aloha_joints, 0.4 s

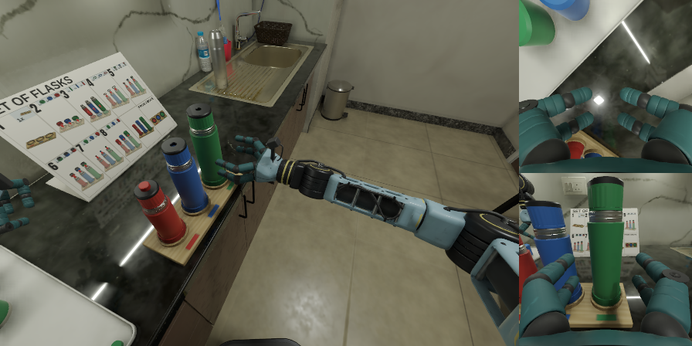R joints 56 39 -76 100 6 8 146, 538 60 995, 42 91 0, 91 -42 0, 82, tips 19 -49 131, 19 49 131, -19 48 131, -19 -49 131. L joints 100 95 -94 101 -89 96 31, 379 504 964, -1 -2 -100, 91 41 -1, 30, tips 19 24 109, 19 -23 109, -19 -23 109, -19 23 109. Torso joints 668. Base. Camera 132 -1 1368, 68 -2 -74, -3 -100 0
[1.747, 1.660, -1.646, 1.770, -1.551, 1.675, 0.533, 0.27, 0.019, 0.024, 0.109, 0.019, -0.023, 0.109, -0.019, -0.023, 0.109, -0.019, 0.023, 0.109, 0.969, 0.676, -1.332, 1.737, 0.111, 0.137, 2.546, 0.73, 0.019, -0.049, 0.131, 0.019, 0.049, 0.131, -0.019, 0.048, 0.131, -0.019, -0.049, 0.131, 0.668, 0.000, 0.000, 0.000]

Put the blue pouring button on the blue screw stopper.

[1.622, 1.564, -1.698, 1.284, -1.548, 1.491, 0.753, 0.27, 0.019, 0.023, 0.109, 0.019, -0.023, 0.109, -0.019, -0.023, 0.109, -0.019, 0.023, 0.109, 0.968, 0.676, -1.331, 1.736, 0.111, 0.138, 2.546, 0.73, 0.019, -0.049, 0.131, 0.019, 0.050, 0.131, -0.019, 0.049, 0.131, -0.019, -0.049, 0.131, 0.668, 0.000, 0.000, 0.000]
